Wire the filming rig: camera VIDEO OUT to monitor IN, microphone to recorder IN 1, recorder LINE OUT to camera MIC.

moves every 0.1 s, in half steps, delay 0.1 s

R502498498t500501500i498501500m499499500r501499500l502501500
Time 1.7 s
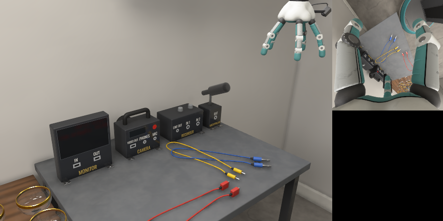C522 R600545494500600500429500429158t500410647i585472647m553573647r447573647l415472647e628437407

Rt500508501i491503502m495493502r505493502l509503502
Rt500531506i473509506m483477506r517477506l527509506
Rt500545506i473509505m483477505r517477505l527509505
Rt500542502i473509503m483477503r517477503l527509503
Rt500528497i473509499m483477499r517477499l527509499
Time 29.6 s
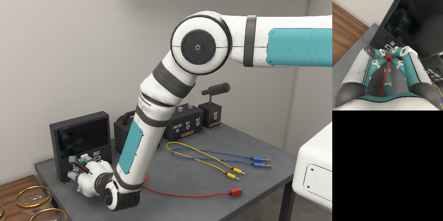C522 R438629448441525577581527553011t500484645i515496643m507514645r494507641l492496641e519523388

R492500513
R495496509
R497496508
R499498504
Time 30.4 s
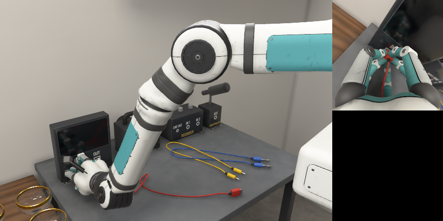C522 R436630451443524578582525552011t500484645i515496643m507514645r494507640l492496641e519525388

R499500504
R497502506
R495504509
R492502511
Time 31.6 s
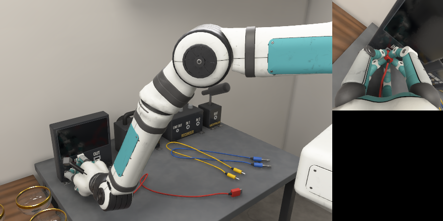C522 R435631451443523579582525552011t500485645i514498642m505515644r493507640l492496641e519527388

R496508512502500502500
R494506513
R492506517
R489506521
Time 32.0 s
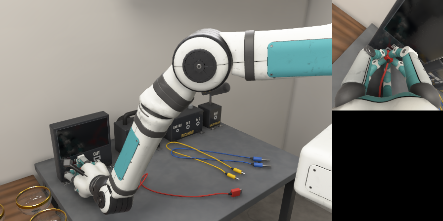C522 R435631451442521579581525553011t500485645i514498642m505515644r493507640l492496641e519529388

R487504524
hold
hold
R490502515500500500500
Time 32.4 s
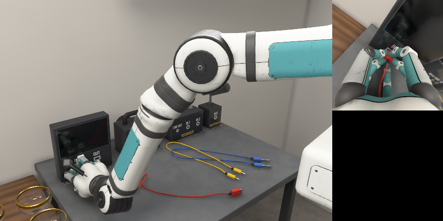C522 R435631451442521579581525553011t500485645i514498642m505515644r493507640l492496641e519530388

R493498509
R494498511503496496500
R494498517505492491500
R491498519503492492500
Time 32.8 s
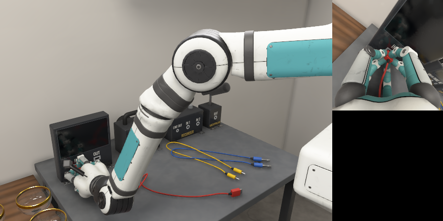C522 R435631451441520578581521555011t500485645i514498642m504515644r493507640l492496641e519529389

R489498519500494498500
R487500519495500505500
R486498516493506509500
R486498516490510511500
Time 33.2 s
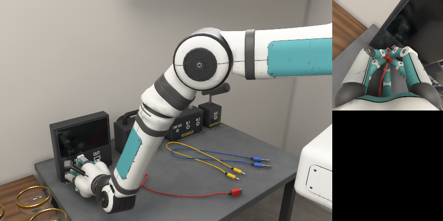C522 R435631451441520578580524555011t500485645i514498642m504515644r493506640l492496641e519529389

R486498516490512511500
R488500517493508507500
hold
R491502519503496496500
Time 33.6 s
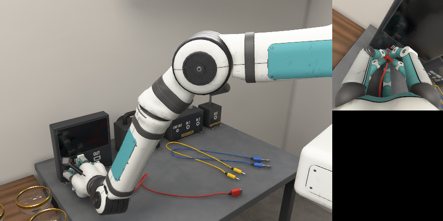C522 R434630451445521581582530549011t500485645i514498642m504515644r493507640l492496641e519530387

R491502521505492493500
R491502521503494494500
hold
hold
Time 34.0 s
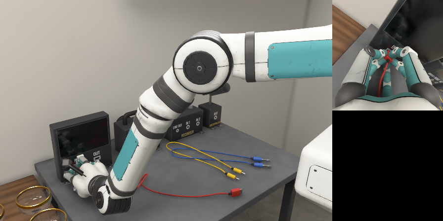C522 R435631451443520580582525552011t500485645i514498642m504515644r493506640l492496641e519530388

R494500513500494500500
R497498508500490500500
R499498508500488500500
R499498510502486498500
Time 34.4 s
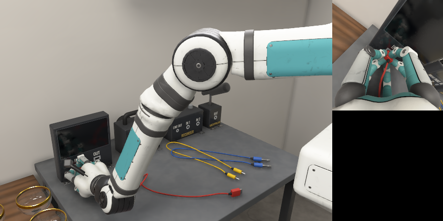C522 R435631451439520577579525556011t500485645i514498642m504515644r493506640l492496641e519528389

R494498513
R492498517500494500500
R487498520
R485498522
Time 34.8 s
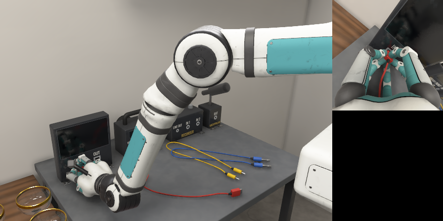C522 R435631451436520574576523560011t500485645i514498642m504515644r493506640l492496641e520528391

R483498524
R481500524
R481500524
hold
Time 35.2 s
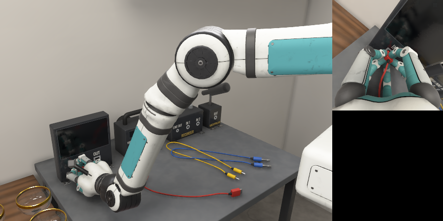C522 R435631451436520574576523560011t500485644i514498642m503516644r493506640l492496641e520528391

hold
R488498513500504500500
R496496501500508500500
R496498499502510498500
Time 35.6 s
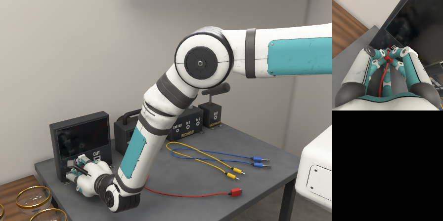C522 R435631451438519576578523558011t500485644i514498642m503516644r492507641l492496641e520528390

R496498501503508496500
R496496503503506494500
R496496503503502496500
R495498505502496498500
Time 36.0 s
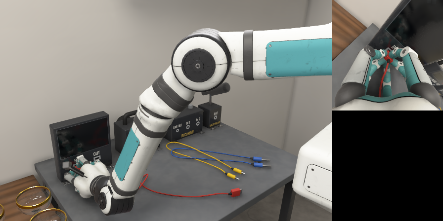C522 R435631451442520579581519555011t500485644i514498642m503516644r492507641l492496641e519529388

R497498506500492500500
R499496510500492500500
R499496510500492500500
R496496512498494502500
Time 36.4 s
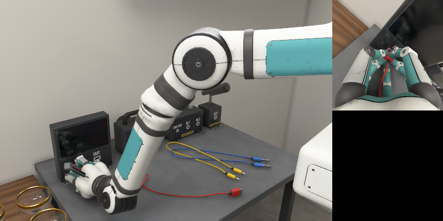C522 R435631451437520575578518560011t500485644i514498642m503516644r492507641l492496641e520528390

R494496513
hold
hold
R497496506
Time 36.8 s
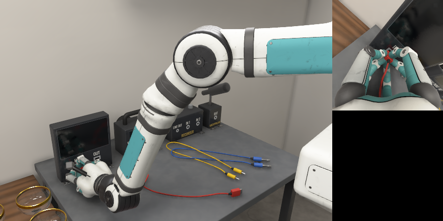C522 R435631451436520574577519561011t500485644i514498642m503516644r492507641l492496641e520528391

R502496498500500500500
R504496497502502498500
R504496497503502494500
R505494495505502495500t500520488i476505483m489474481r513486486l518507486
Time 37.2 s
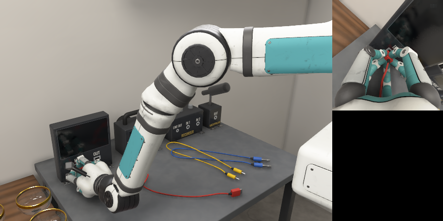C522 R435631451437521575578517560011t500485644i514498642m503516644r492507641l492496641e519527390

R506494497505504495500t500515491i482503488m492479486r510491491l512505491
R506496497505504495500
R502494498505502495500l513506491
R502496498503502496500
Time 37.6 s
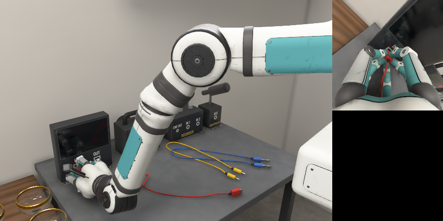C522 R436630450440521577580512559012t500485645i514498643m503516644r492507641l491496641e519527389

hold
hold
hold
R501498504
R499498508
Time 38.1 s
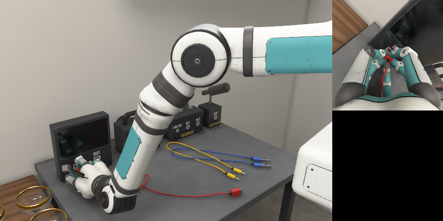C522 R436630450440521577580511559012t500485645i514498643m503516644r492507641l491496641e519527388

R497496510
R497496508
Rt500517489i480503487m491477485r510489490l515506489
Rt500520488i477504484m489475482r512487488l518507486
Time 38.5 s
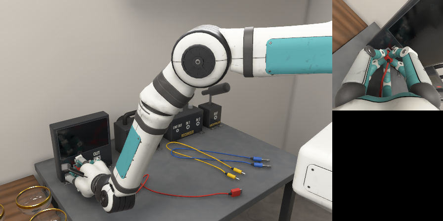C522 R435630451440521577580511559012t500485645i514498643m503516644r492507641l491496641e519527389

Rt500522485i474505481m488473479r514484484l520508483
Rt500523484i473506479m487472477r515483483l522508482
hold
Rl521508483
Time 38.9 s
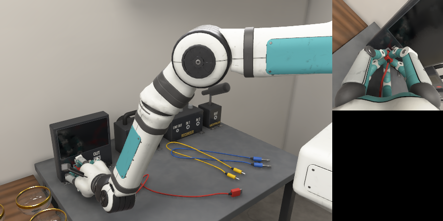C522 R435630451440521577580511559011t500485645i514499642m503516644r492507641l491496641e519527389

R499496504
hold
R499494504
hold
R499494504
Rt500520487i476504483m490474481r514486486l518508486
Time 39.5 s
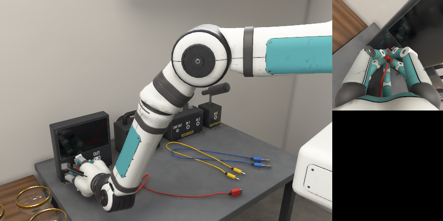C522 R435630451440521577580511559011t500485645i514499642m503516644r492507641l491496641e519527389

R502496502t500522485i473505480m488471478r515484483l521509483
hold
R501496504
hold
hold
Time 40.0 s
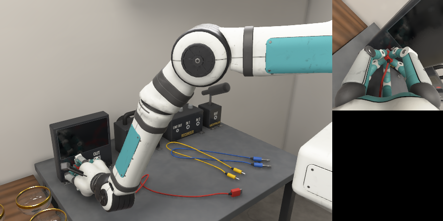C522 R435630451440521577580511559011t500485645i514499642m503516644r492507641l491496641e519527389

R499498504
R499500504
R499502506
R499504508
R497504508
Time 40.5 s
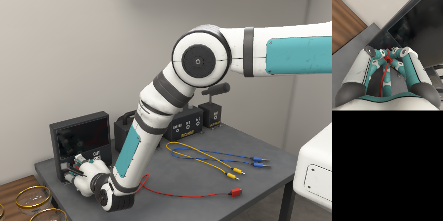C522 R435630451440521577580511559011t500485645i514499642m503516644r492507641l491496641e519528389

R497504510500500500500
R494504513
R492504515
R492504517i474505481m487471477l521508483
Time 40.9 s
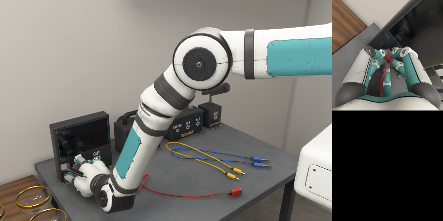C522 R434630452440520578580511559011t500485645i513499642m503516644r492507640l491496641e519529389

R489504519
hold
hold
hold
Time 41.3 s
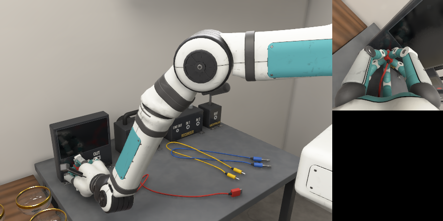C522 R434630452440520578580510559011t500485645i513499642m503516644r492507640l491496641e520530389

hold
R492500515498500500500
R488500517500500500500
R487500520500496500500
R487500522498492500500
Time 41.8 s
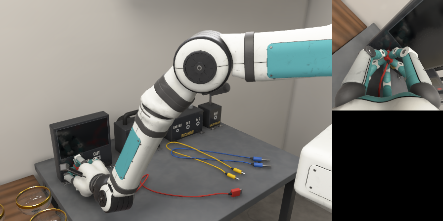C522 R434630452440519578580510559011t500486645i513499642m502516644r492507641l491496641e520530390

R485500524496494501500
hold
R483500522498502502500
R483500522500504500500
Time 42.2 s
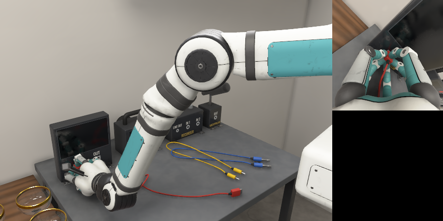C522 R434631453437519575578511562011t500486644i513499642m502516644r492507641l491496641e520530391

hold
R483500522
hold
hold
R490500515
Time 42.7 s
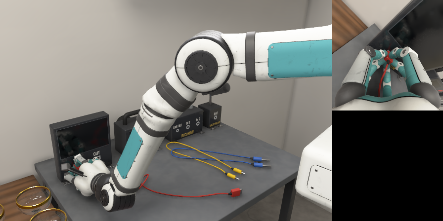C522 R434631453438519576579510561011t500486644i513499641m502516644r492507641l491497641e520530390

R495498509
R500496502500500500500
R502496498
R504496499
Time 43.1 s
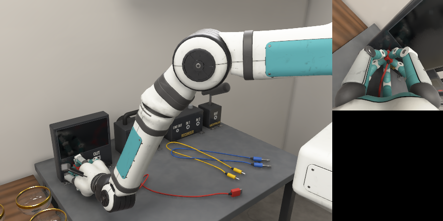C522 R434630453438519576579510561011t500486644i513499642m502516644r492507641l491496641e519529390

hold
Rt500520487i477504484m489473480r514485486l519507485
R502496498t500515491i483502490m493478486r510490491l513505491
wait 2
Rt500508495i491501495m496488493r506495495l507503495
R502496498t500501500i499500500m499500500r500499500l501500500
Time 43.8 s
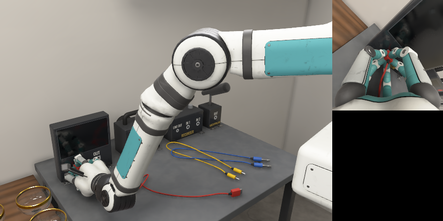C522 R434630452438519576579510561013t500485645i514499642m503517645r491508642l490496642e520529390

Rt500499500i501500500m500501500r500501500l500500499
Rl500500499
Rt500499499m501499499r500500499l500500499
Ri501499499m501499499r500500499l500500499
Rt500495500i505498501m504503500r498504500l496498500
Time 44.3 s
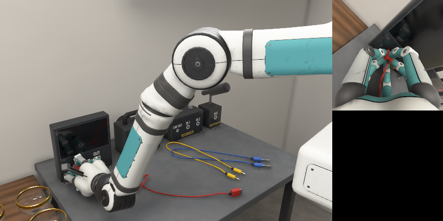C522 R434630452438520576579510561017t500483645i515499642m503519645r489509642l488496642e520528390

Rt500490501i512494502m510507500r494512502l487496502
Rt500490501i511494503m513507501r493515503l483494503
Rt500493501i508495503m510503502r494514504l480494504
Rr497506503l481494505
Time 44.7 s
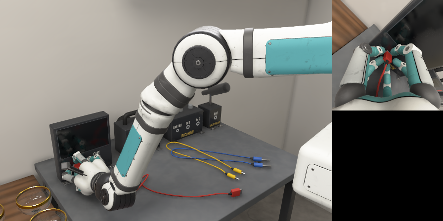C522 R434629452438519576579511561038t500474646i525493644m514524645r484521644l481493643e520528390

Rt500498501r500500502l481495504
Ri501499501l482496503
hold
R507512493498502500500l484497502
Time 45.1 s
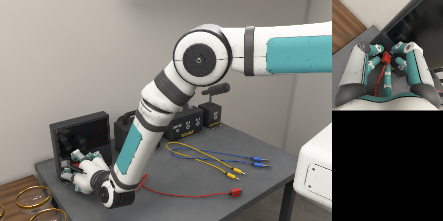C522 R434628453438520576579511561042t500471647i527492646m517524647r483524647l474490646e520527390

R509512491494504501500
R512510487490504503500
R514508488487504504500l487499502
R514506488485506504500
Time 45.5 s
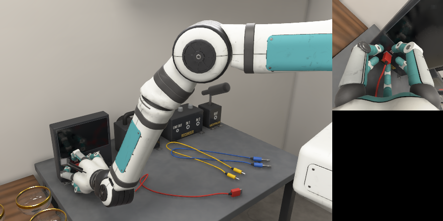C522 R434629451439524576580516558042t500471647i528491647m517524647r483523647l468488647e519524390

R513504490485506504500l492501501
R511500489485506504500l496502500
R511496489485504504500l499502500
R514478486482504500500l500502500
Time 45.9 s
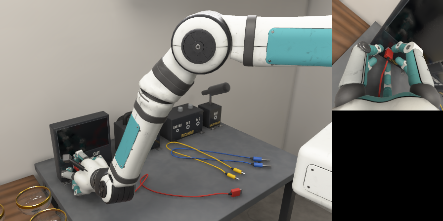C522 R436629449442531575581525553042t500471647i528491647m517524647r483523647l463489648e519519389

R519452480477504491500l506501500
R533436476476510487500l509501499
R556442477477522489500l508501499
R573460480481534493500
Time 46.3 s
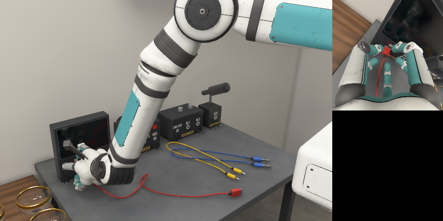C522 R442621445448546572586528544042t500471647i528491647m517524647r483523647l468491648e521499386

R583478485486542498500l503500499
R588490488490548501500
R590494490492550501500
R590494490494550501500
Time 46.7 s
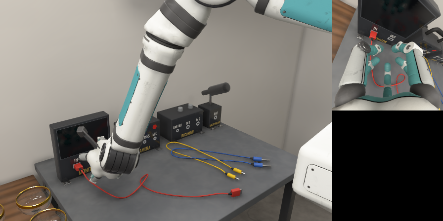C522 R459617442472554579594531513042t500471647i528491647m517524647r483523647l472491647e523491382

R590496490494550501500
R588498490492550503500
R588498490492548503500
R588498490492548501500
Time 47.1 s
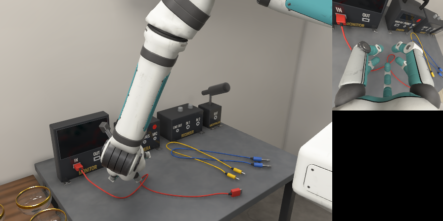C522 R478616440499559581592532478042t500471647i528491647m517524647r483523647l472491646e524488380

R586498491492550501500
R588498492492550501500
R588498492492550501500
R588498494492550503500
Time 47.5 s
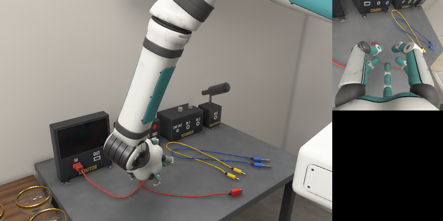C522 R497616437525564573578531446042t500471647i528491647m517524647r483523647l472491646e526485382

R588498494492550503500
R588500492492548501500
R586500491492546501500
R586502493492546501500
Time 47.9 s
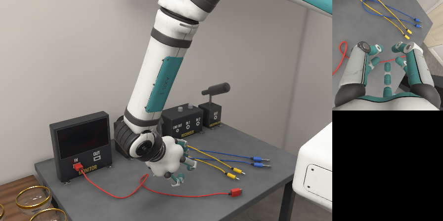C522 R516617435547568556554528420042t500471647i528491647m517524647r483523647l472491646e529481388

R583504495492546503500
R579506494492542503500
R575508494492540501500
R563508494494534501500
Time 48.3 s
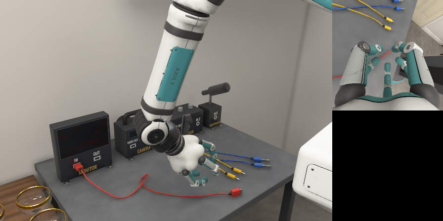C522 R533618433560572534525524406042t500471647i528491647m517524647r483523647l472491646e534479396

R547506496496524501500
R529502498498514500500
R514500498
R504498499500502500500
